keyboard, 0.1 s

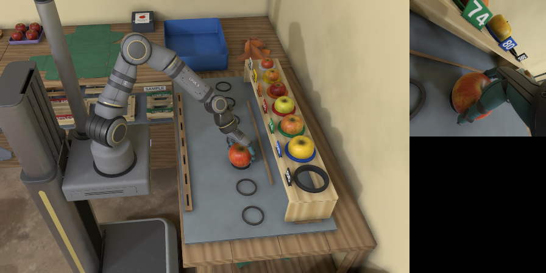R 131 970 897, 0 100 0, 83 0 -56, 81, tips 12 -11 103, 18 87 105, 4 84 105. Base. Camera 1028, 0 70 71, 100 0 0

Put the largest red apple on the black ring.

> r3 x11
